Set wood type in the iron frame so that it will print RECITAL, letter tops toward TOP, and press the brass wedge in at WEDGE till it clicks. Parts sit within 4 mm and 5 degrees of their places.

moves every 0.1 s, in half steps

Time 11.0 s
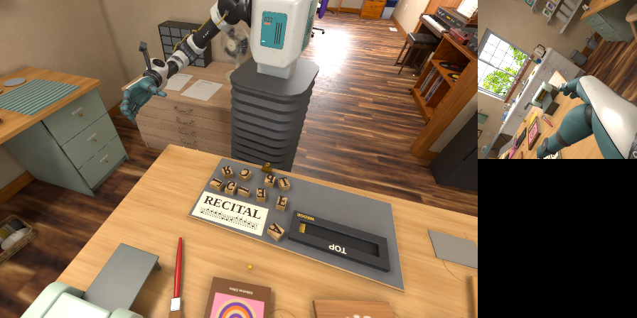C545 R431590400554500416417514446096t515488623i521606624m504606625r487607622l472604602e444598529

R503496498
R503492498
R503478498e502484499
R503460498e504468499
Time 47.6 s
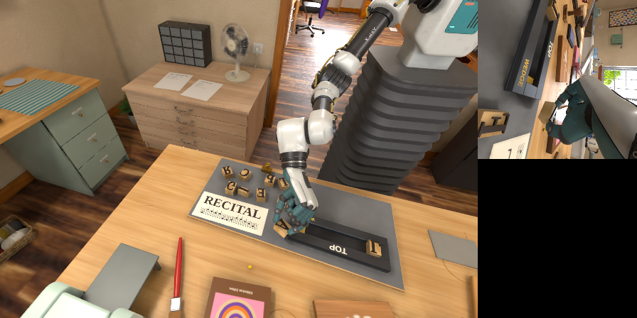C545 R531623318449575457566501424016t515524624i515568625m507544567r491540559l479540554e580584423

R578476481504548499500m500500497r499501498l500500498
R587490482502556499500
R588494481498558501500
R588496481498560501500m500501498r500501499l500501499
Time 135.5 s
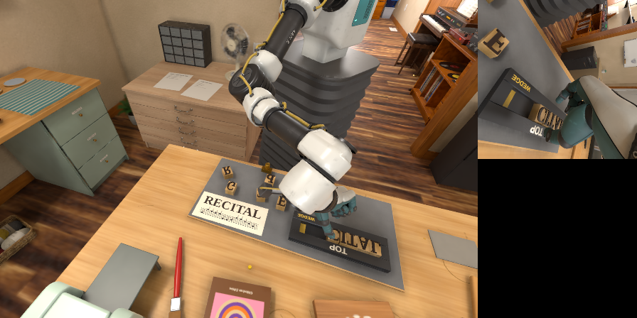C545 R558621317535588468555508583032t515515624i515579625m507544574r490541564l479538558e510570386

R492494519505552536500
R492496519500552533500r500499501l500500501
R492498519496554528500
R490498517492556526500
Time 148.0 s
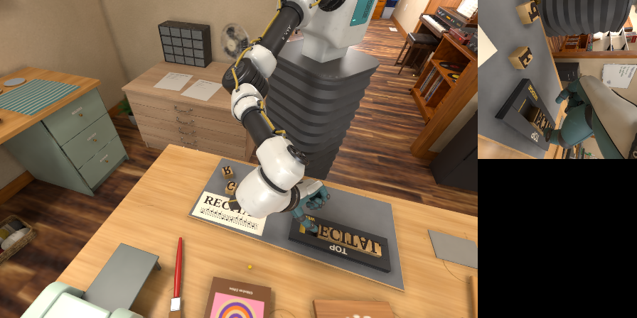C545 R545620323561574471541502591032t515515624i515579625m507544574r490540566l478539560e506567389

B481508444
B478509435
B476509431
R503496500 B477509432
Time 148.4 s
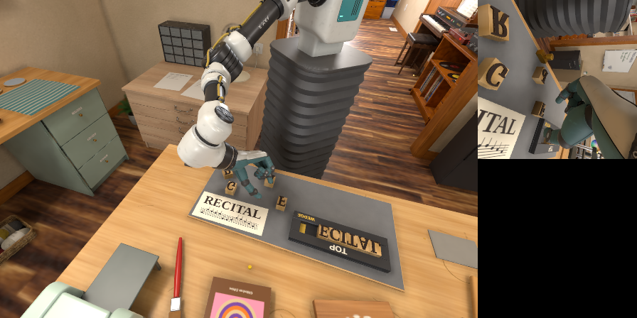C545 R515619346554574459558502581032t515515624i515579625m507544574r490540566l478539560e491567417

B478509436
B481508442
B485506454
B489504468
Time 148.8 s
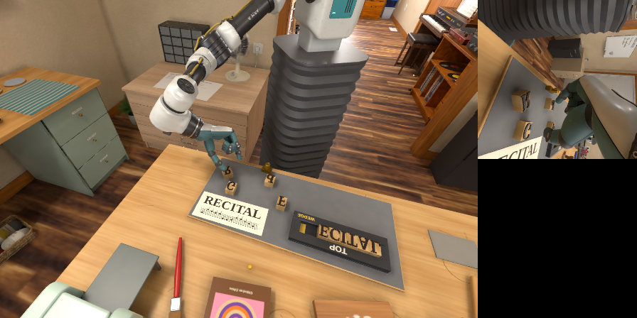C545 R494619368547574451571502571032t515515624i515579625m507544574r490540566l478539560e482567443

B494502483
hold
hold
hold
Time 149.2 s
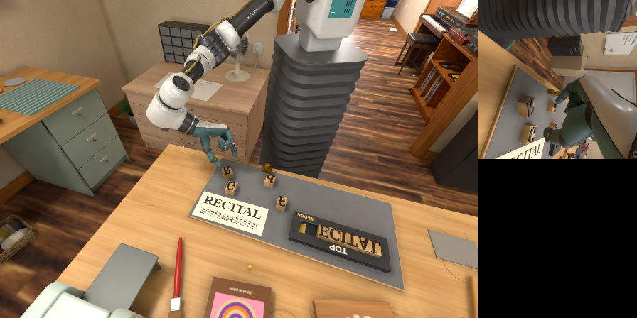C545 R493619370546574451572502570031t515515624i515579625m507544574r490540566l478539560e481567447

hold
hold
hold
R502494503505504504500
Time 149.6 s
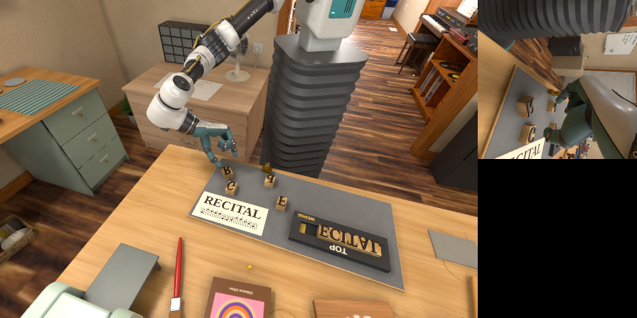C545 R493619370546574451572502570031t515515624i515579625m507544574r490540566l478539560e481567448

R506496501512510509500
R506494498518516514500
R507494500524524519500
R507492500531534522500
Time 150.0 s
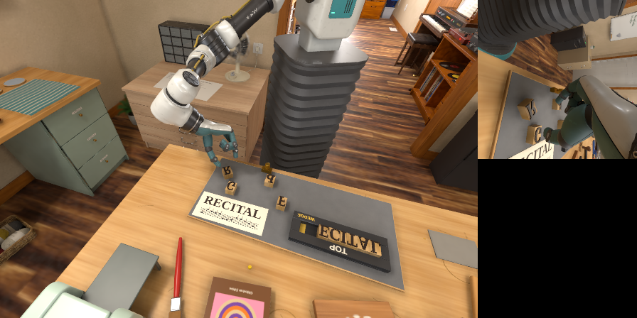C545 R493619370531584457580501560031t515515624i515579625m507544574r490540566l478539560e480567449

R507494500536542521500
R507494500538550517500
R507494500537554512500
R506494498536556511500
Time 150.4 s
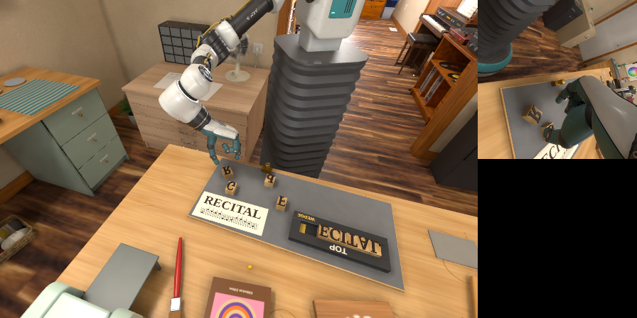C545 R493619370509596473596499529031t515515624i515579625m507544574r490540566l478539560e480568450

R505496496535556506500
R503496498533556500500
R503496498532558496500
R502496499531558494500
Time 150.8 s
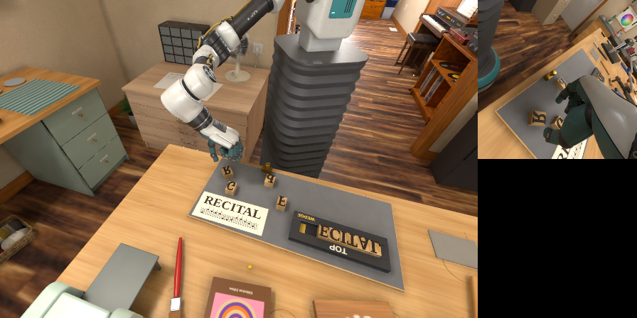C545 R493619370502600494599497490031t515515624i515579625m507544574r490540566l478539560e481569450

R500496497531558492500
R499496498532556489500
R499496498532556486500
R499498498531556484500
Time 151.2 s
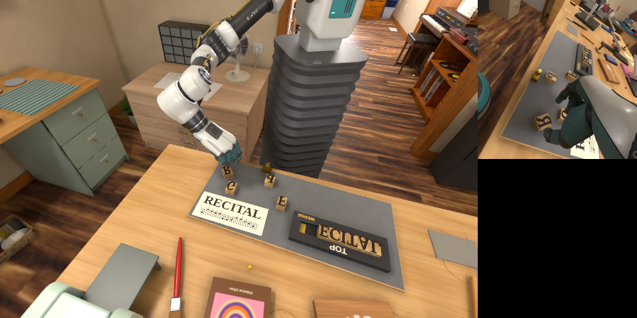C545 R493619370512598513588496452031t515515624i515579625m507544574r490540566l478539560e480568450

R497498500530556480500
R497498500529556478500
R496498501529554476500
R496500501528554474500
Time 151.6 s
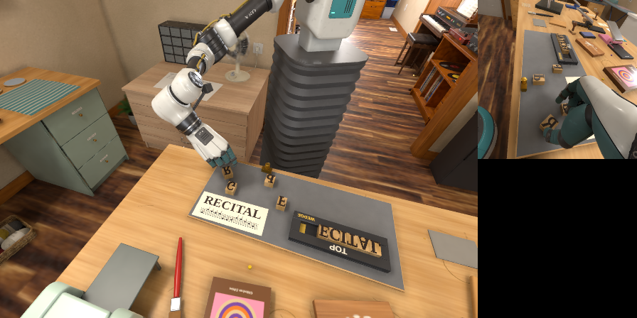C545 R493619370531592524567497425031t515515624i515579625m507544574r490540566l478539560e478567452

R496502501527552472500
R496508501522548473500
R497516502516542478500
R500522503508530484500
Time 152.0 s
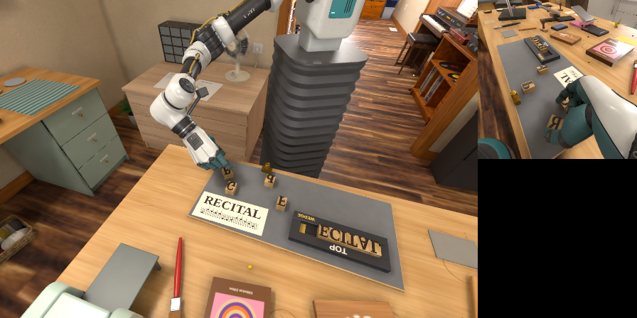C545 R492621370556580522535501407031t515515624i515579625m507544574r490540566l478539560e476565456

R501522504503516490500
R502514503499506496500
hold
hold
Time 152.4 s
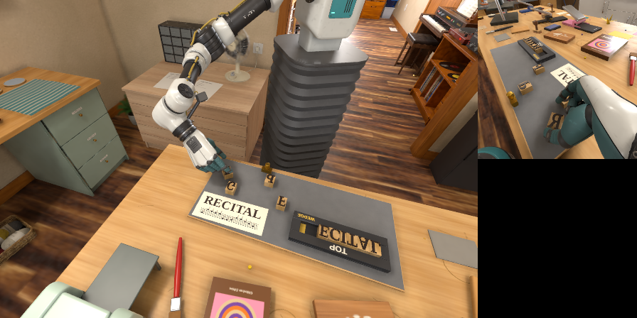C545 R492624370560578520531500405031t515515624i515579625m507544574r490540566l478539560e476566457

hold
hold
hold
R503496500
R504496499
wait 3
R503510500
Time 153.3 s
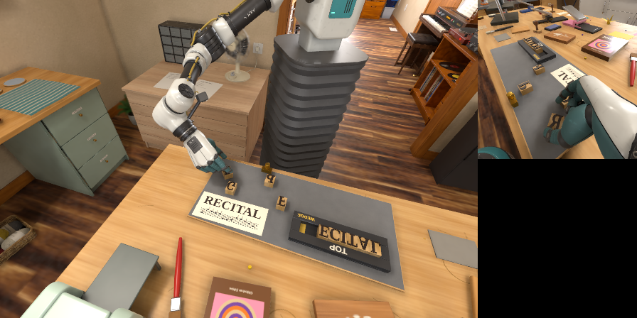C545 R492624370560578520531500405031t515515624i515579625m507544574r490540566l478539560e477567457

R503522500t500505500i500495500l500500499
R503530500t500504500i500497500
R501526502t500506500i500495500
R501520502t500499500i500499500l501500500
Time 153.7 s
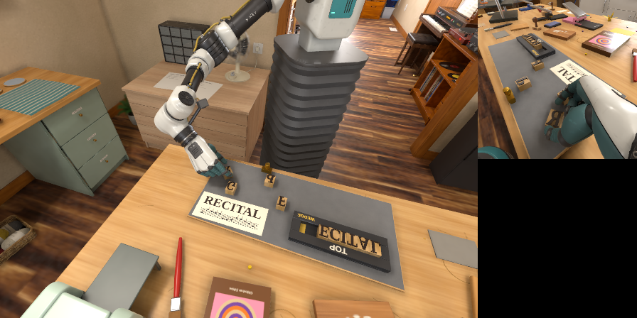C545 R492629369560578520531500405026t515518624i515575625m507544574r490540566l478539559e480570455

R501512502t500500501
R504506502t500499500i500501500
hold
hold
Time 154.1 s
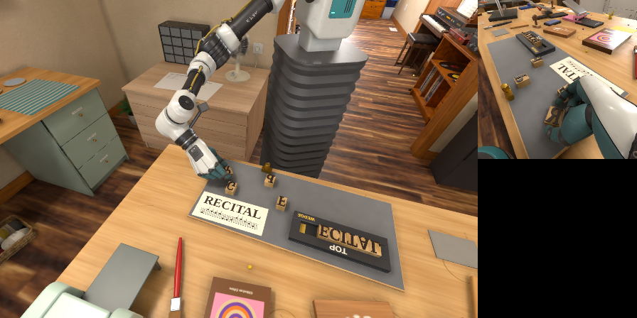C545 R493632370560578520531500405026t515519624i515575625m507544574r490540566l479539559e481571454

R501496502
hold
Rt500510500i500492500
Rt500502500i500497500
Rt501507499i501492499m500500499r500500499l500500499
Rt500501500i500498500m499500500r499500500l500501500
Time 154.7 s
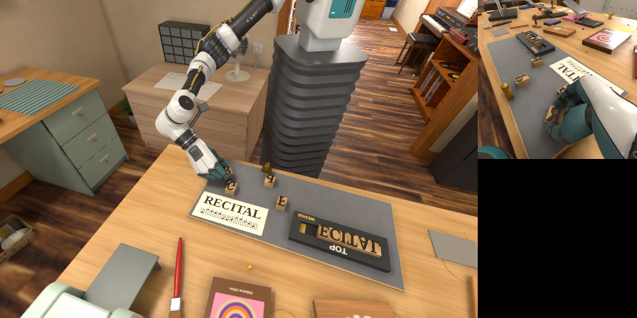C545 R492632370560578520531500405019t515523624i515571625m507544574r490540566l479539559e481571454

Rt500506499i500492499m500500499r500500499l500500499
Rt501511498i501488497m500500497r500500497l500500498
Rt501514497i502485496l501500497
Ri502487496m500500497r500500497
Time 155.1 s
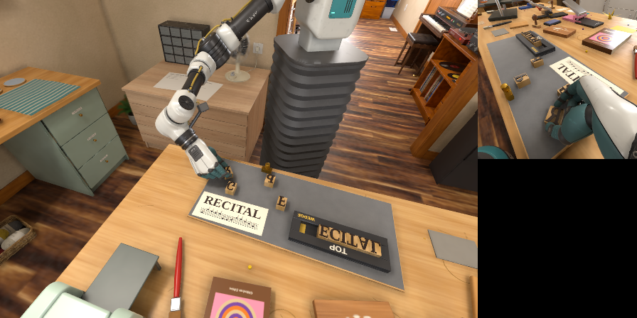C545 R492632370560578520531500405017t515524624i515568625m506544572r490540564l479539558e481571454

R503490500t501515497i501487497m500500497r500500497l501501498
R503482500i501487497m500500497l500500498
R503470500m500500497r500500497l500500498
R504460502m500500497r500500497l500500498
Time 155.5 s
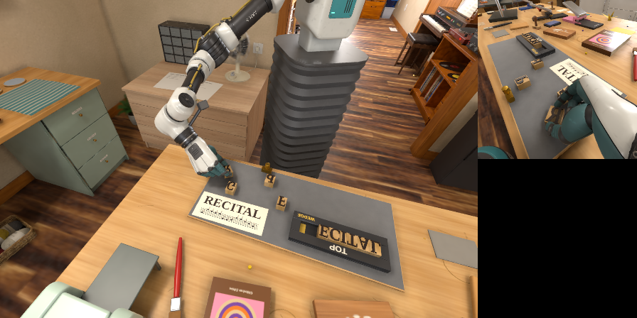C545 R492629369559578520531500405016t515525624i515568625m507544568r490540560l479539555e479570455

R516452491502502499500
R536452471503506500500i502486496m500500497r500501498l500501498
R559460448501512502500
R579478435501518502500
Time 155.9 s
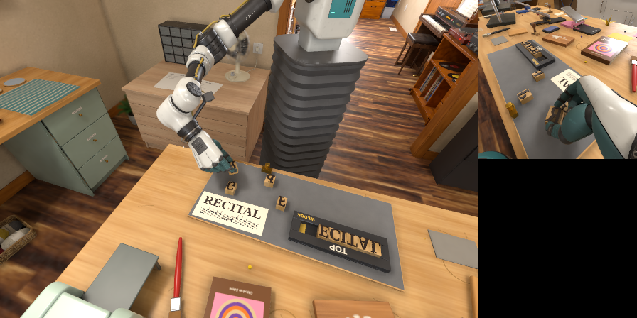C545 R498621364560578518528501404016t515524624i515568625m507544564r490541558l478540552e479569455

R587492429500524500500m500501498r500501499l500501499
R587496427500526500500
R585496426497528500500
R584496429497528500500r499501499l500501499
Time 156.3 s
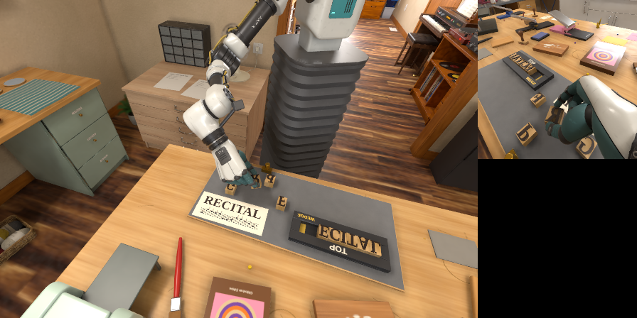C545 R515620349562578508511501401017t515524624i515568625m507545562r490541557l478541551e491580450

R585498431497530500500
R585498431499532498500
R584498429499534498500
R584498429499536498500
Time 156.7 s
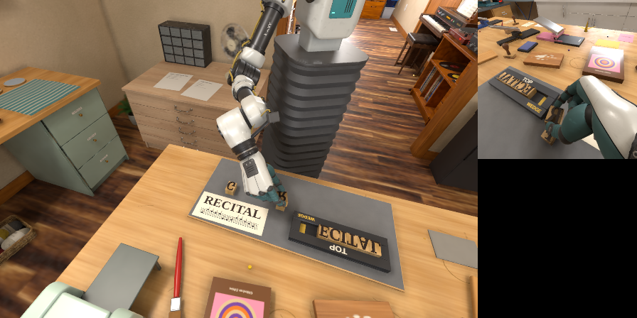C545 R532620334564577494490501401017t515524624i515568625m507545562r490542556l478542551e510589442

R579500433497536500500
R571504441498534501500
R556510458500526503500
R536514475502516503500
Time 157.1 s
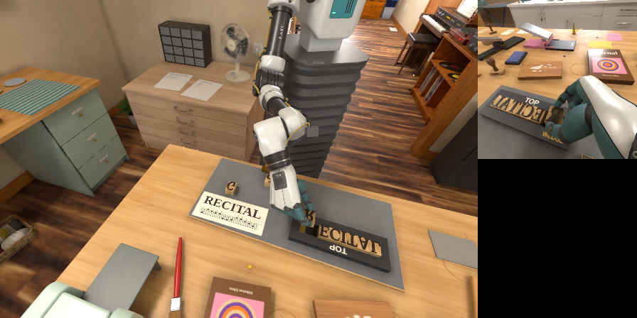C545 R546622322561577480468500405017t515524624i515568625m507545562r490542556l478542551e530592435

R516514491502508503500
R503506498
hold
hold
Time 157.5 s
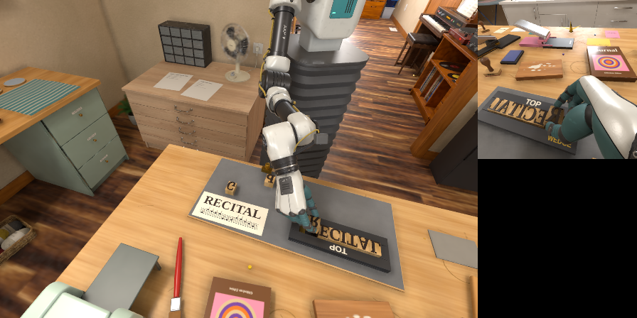C545 R548624320559577478465501406017t515524624i515568625m507545562r490542556l478542551e534592434

R502496503
hold
hold
hold
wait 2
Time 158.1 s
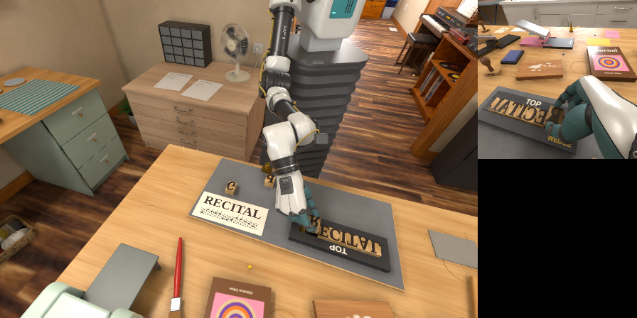C545 R548624320559578478465501406017t515524624i515568625m507545562r490542556l478542551e534592434

R501500504498500501500
R501504504
R502508503498502501500
R501508502
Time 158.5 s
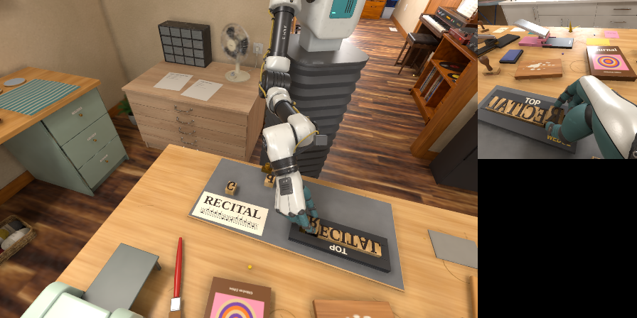C545 R547625320559578477464500407017t515524624i515568625m507545562r490542556l478542551e534592435

R501508502498502501500
R501508502
R502508503
R502508503
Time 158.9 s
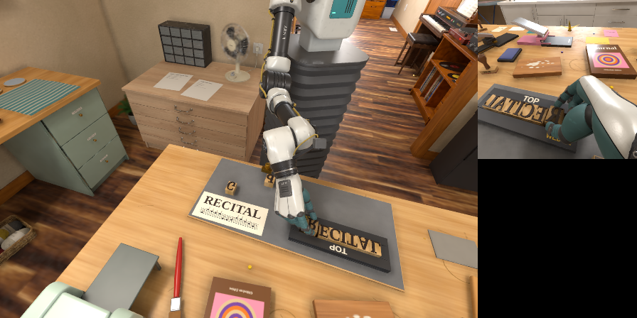C545 R547628320558578477464499407017t515524624i515568625m507545562r490542556l478542551e535593435

R504508502t500514497r500501500
R507506500
R510504497
R509504498
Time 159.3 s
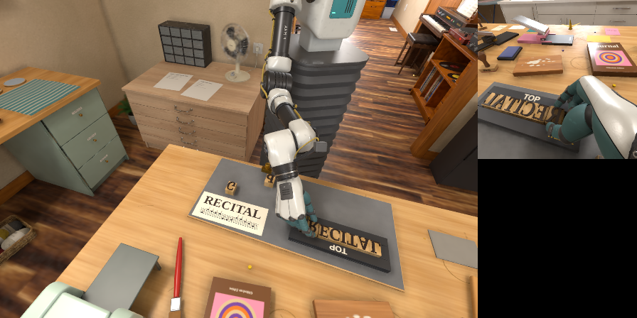C545 R548630320558578477464499407017t514524624i515568625m507545562r490543556l478542551e536593435

R504504502
hold
R500500503
hold
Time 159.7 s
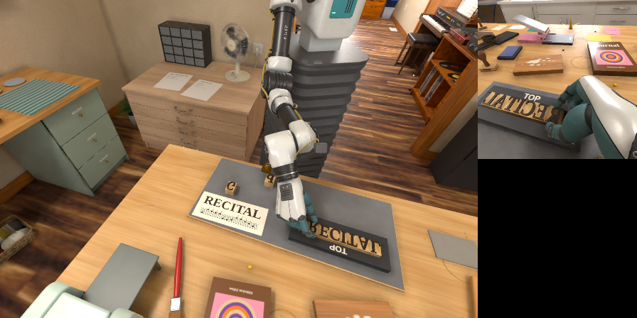C545 R549631320558578477464499407017t515524624i515568625m507545562r490543556l478542551e536592435

R501500502498500501500
hold
hold
Ri502488497
R502498503t500507499i501494499
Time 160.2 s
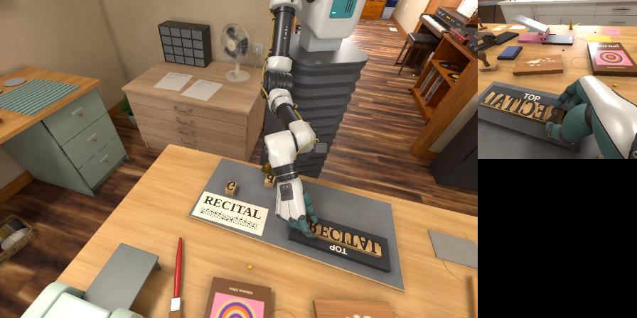C545 R549631320558578476464499407017t515524624i515568625m507545562r490543556l478542551e536592435

R502496503t500499500i500501500
R503494500t500497500i500502500
R503490500t500495500i500504500
R501484502t500491500i500509500m500499503r500499502l500499502
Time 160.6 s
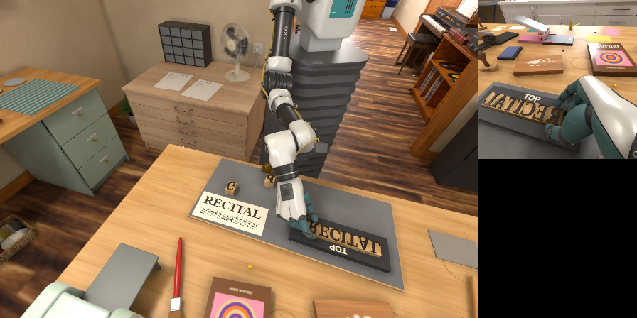C545 R549630319558578476464499407023t515520625i515571625m507545562r490543556l478542551e536593435

R501476504m500499506r500497504l500499503
R499464508501498502500t500495500m500500507r500498506l500499503
R495456516501492504500t500499500m500500506r500499503l501498505
R484462539502476513500m500500506r500500502l501499503
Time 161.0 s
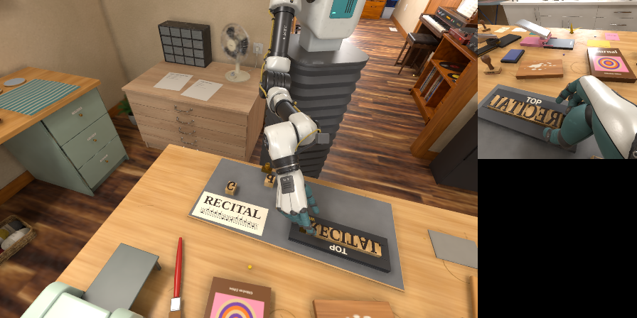C545 R548624322557579479467498406032t515514625i515579625m507544570r490540561l478540555e535593436

R475474564505458524500r500500502
R472484576506448528500l500500502
R472490576503446528500m500500501r500500502
R474494575500446527500r500500502
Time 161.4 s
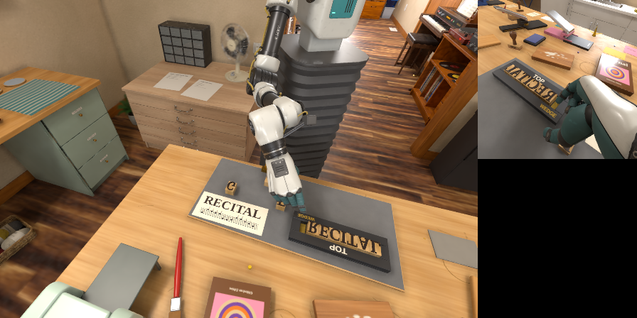C545 R541622336545589498501498400032t515515625i515579625m507544574r490540564l478540558e524593440

R476494571499444526500r500500502l501500501
R478494567496444525500r500500502l501500501
R479496566494444522500
R479496566493444520500l500499501
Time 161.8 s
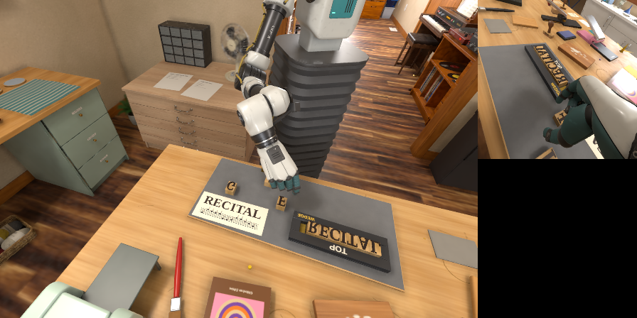C545 R536622350528596509538498408032t515515625i515579625m507544574r490540566l479540559e513592445

R480496563490442520500
R480496560489442518500
R480496560488444517500
R480496560486444515500
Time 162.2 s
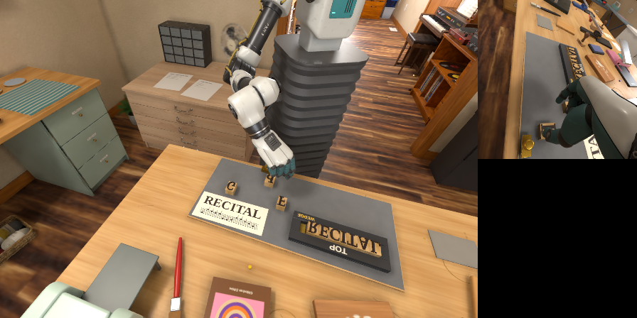C545 R531622362511599509571498429032t515515625i515579625m507544574r490540566l478539560e503590450

R481498557485444514500
R484498552487448512500
R487500545489456508500
R491504534492466506500
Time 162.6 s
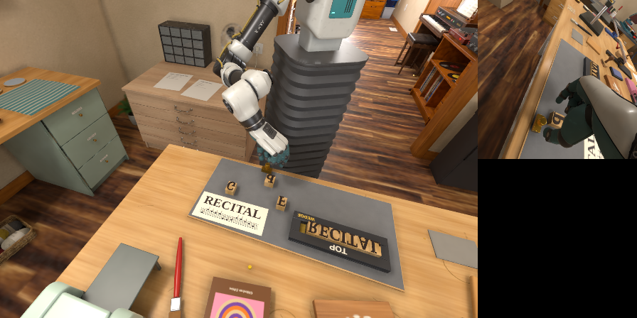C545 R527622371502600502590499457032t515515625i515579625m507544574r490540566l478539560e494586456

R494508525495478504500
R497506512497488502500
hold
hold
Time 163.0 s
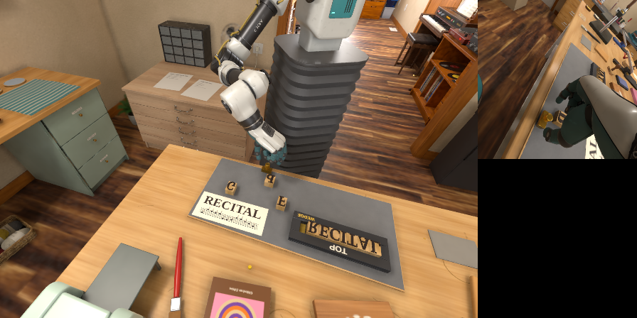C545 R526623374500600500593500464032t515515625i515579625m507544574r490540566l478539560e492585458

hold
hold
hold
R503498500
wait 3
R500508500t500505500i500495500
R500520500501502502500
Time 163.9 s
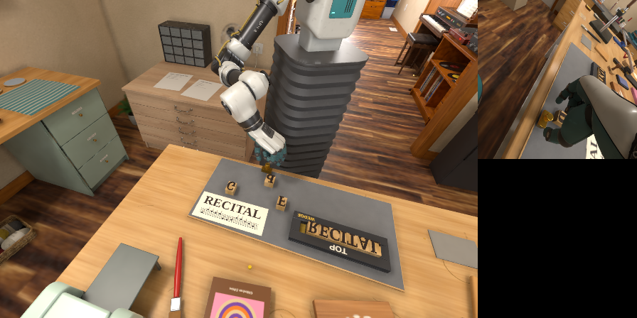C545 R526625373500600500593500464028t515517625i515577625m507544574r490540566l478539560e493585458

R500526500t500505500i500495500
R503526500t500505500i500495500
R503520500t500504500i500495500
R501514502t500504500
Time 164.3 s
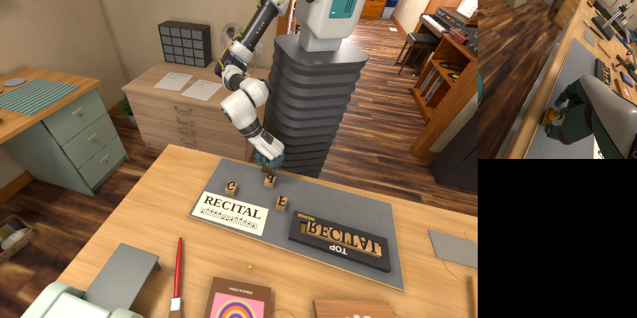C545 R526630373500600501593500463020t515522625i515571625m507544574r490540566l478539560e496587458

Rt500504499i500496499
Rt500502500i500499500
Rt500505499i501495499
Rt500499500i500501500
Rt500499500i500501500
Rt499503501i499498501
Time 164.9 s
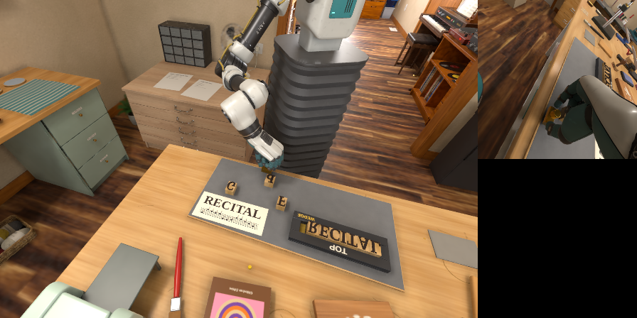C545 R525631373500600500593500463016t515525624i515569625m507544574r490540566l478539560e496588458

Rt500504500i500497500
Rt500505500i500496500
Rt500506500i500495500
Rt500504500
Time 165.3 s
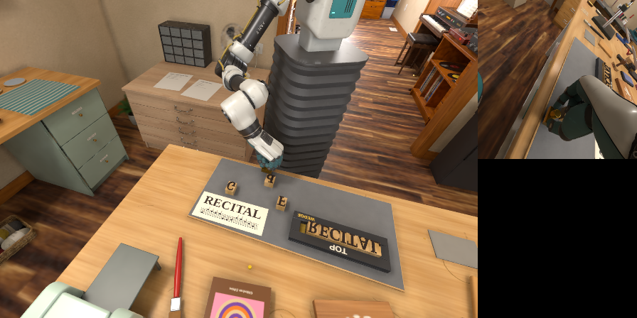C545 R525631373500600500593500463008t515531625i515564625m507544574r490540566l478539560e496588458

Rt500504500i500495500
Rt500505500i501494500
R503498500t500504499i501496499
Rt500507497i501492497m500500499r500500498l501501499
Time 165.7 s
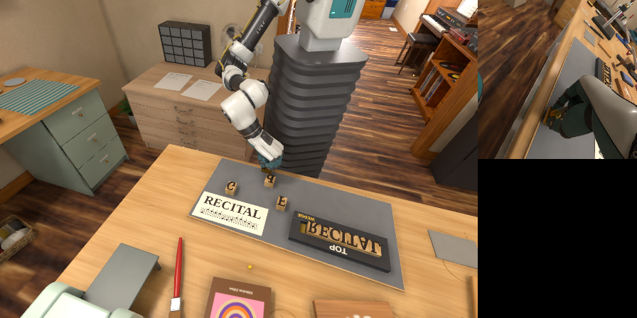C545 R525631373500600500593500463005t515532625i516561626m507544574r490540566l478539560e496588458

Rt501508497m500500497r500500497l501501498
R503494500t501510497i502490497l501500497
R501484502t501510498m500500497r500500497l500500497
R503470500t501511498i502491498m500500497
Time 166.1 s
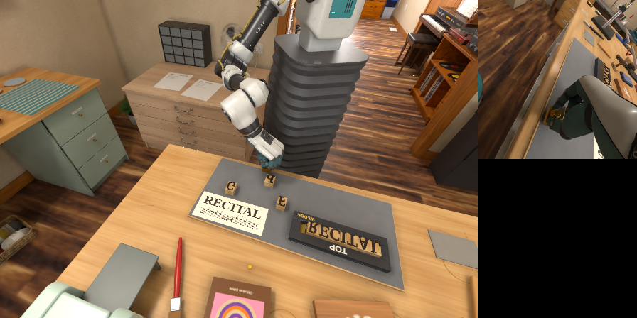C545 R525629373500600500593500463003t515534624i516560625m507544570r490540562l479539556e496587458

R503456500t501511497i501490497m500500497r500500497l500500498
R508448484500510500500t501509498i501491498m500500497r500500497l501501498
R516452461501530502500t501510497i501489497m500500497l501501498
R524466442501550502500t501512496i501488496m500500497r500501497l500501498
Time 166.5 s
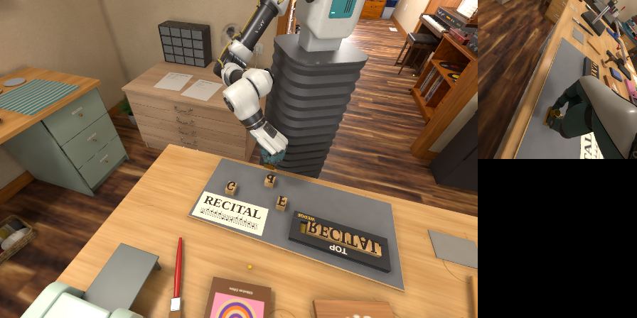C545 R527621368499600501588501452003t515534625i516559626m507544567r490540559l479540554e495586455

R527482432501562502500t502514495i502486495m500500497l500500498
R529492428500566500500t502516494i503485494m500500497l500501498
R527496427500566500500t502518494i503484494m500501498r500501498
R526498428499566498500i502483494m500501498l500501499
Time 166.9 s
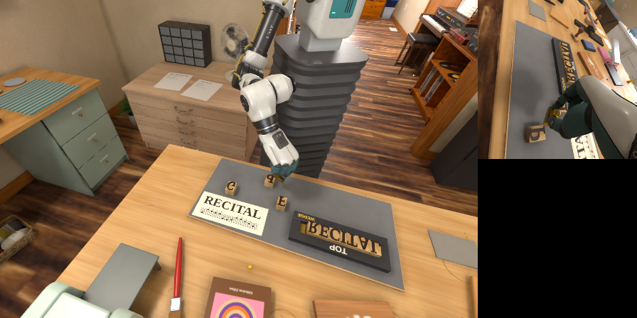C545 R532619354501600502558501419003t515534624i517559625m507545563r490541557l479541552e511593449

R526498428499566498500t502518494r500501499
R526498428500566500500i502483493r499502499
R527496427501566502500
R529496426501568502500
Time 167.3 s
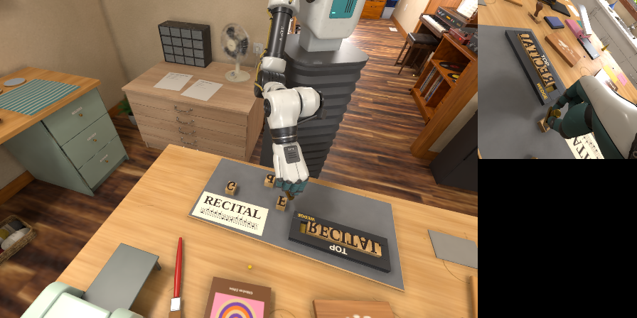C545 R537620340503600502517502401003t515534624i516559625m507545563r490543556l478542551e531595440

R528496424500568503500
R529498426498564504500
R527502430496556505500
R523508445498544504500
